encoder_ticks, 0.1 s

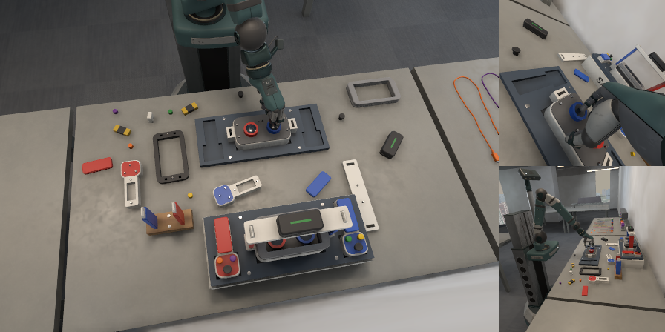R joints -18 7 137 0 -2, 458 146 79, -1 -2 -100, 94 33 -2, 32, tips 15 14 124, 14 77 123, 7 44 74. Torso joints 488. Base. Camera 918 -6 826, -38 8 -92, 15 99 3
1841,2127,3606,2053,2030,32,15,14,124,14,77,123,7,44,74,488,0,0,2048

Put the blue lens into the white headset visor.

1842,2137,3592,2093,2027,33,15,14,124,16,80,126,7,44,74,486,0,0,2048
